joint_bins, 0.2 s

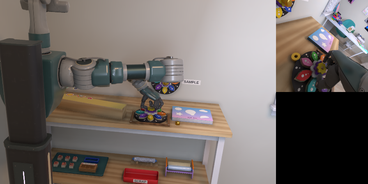R joints 104 77 -122 116 -124 95 -48, 425 -422 40, 2 1 -100, 2 -100 -1, 26, tips 17 19 107, 17 75 108, 6 44 73, -10 40 62, -21 39 57. Torso joints 626. Base. Camera -943 -445 639, 94 7 -34, 9 -99 5

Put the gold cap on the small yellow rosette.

128 128 128 128 128 128 128 68 128 128 128 128 128 128 128 128 128 128 128 130 128 128 129 128 128 128 128
